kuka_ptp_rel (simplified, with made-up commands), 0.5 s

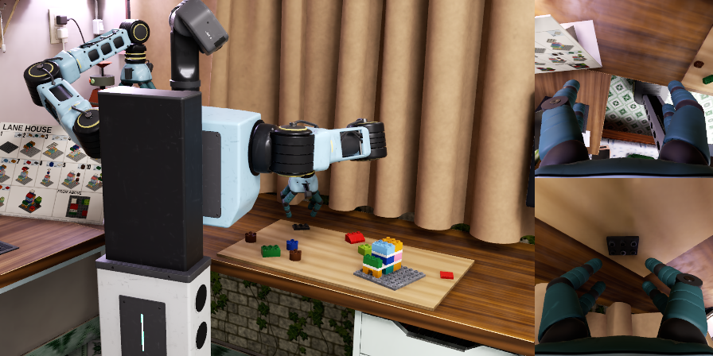R joints 87 29 -103 79 -98 57 116, 601 -103 812, 29 16 -94, -46 89 0, 56, tips 19 -36 131, 19 36 131, -19 35 131, -19 -35 131. L joints 126 62 -100 91 107 -112 120, 452 350 1105, 0 0 -100, 0 -100 0, 112, tips 19 66 131, 19 -66 131, -19 -66 131, -19 66 131. Torso joints 631. Base. Camera -1283 -651 1453, 91 32 -27, 33 -94 1

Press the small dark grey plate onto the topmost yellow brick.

R: PTP_REL {A1 -0.65, A2 -0.07, A3 -0.23, A4 -0.21, A5 -0.47, A6 -0.63, A7 0.11}
R: GRIP(42.5)
R: SET_thumb({thumb_x 0.0, thumb_y 5.8, thumb_z 0.0})
R: SET_index({index_x 0.0, index_y -9.7, index_z -1.0})
R: SET_middle({middle_x 0.0, middle_y -10.2, middle_z -1.0})
R: SET_ring({ring_x 0.0, ring_y 10.0, ring_z -0.5})
L: PTP_REL {A1 -0.02, A2 -0.04, A3 0.00, A4 -0.05, A5 -0.01, A6 0.01, A7 -0.02}
